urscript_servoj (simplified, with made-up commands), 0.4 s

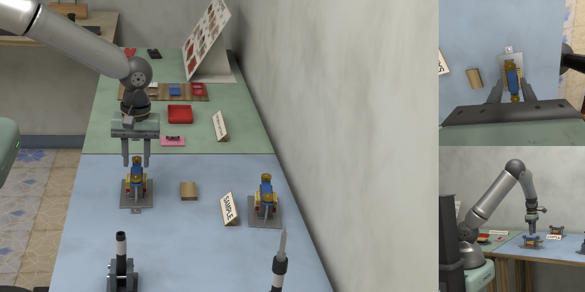R joints 67 38 61 108 141 -58 105, 488 -174 101, 0 0 -100, -100 6 0, 37. Torso joints 501. Base. Camera 521 -1329 746, 13 88 -46, 99 -11 6
servoj([1.1616, 0.6650, 1.0624, 1.8832, 2.4557, -1.0175, 1.8332])
rq_move(168)
set_torso([0.501])
set_base([0.000, 0.000, 0.0000])

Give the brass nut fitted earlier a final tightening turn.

servoj([1.2255, 0.7373, 1.1142, 1.8476, 2.3794, -1.0654, 1.5541])
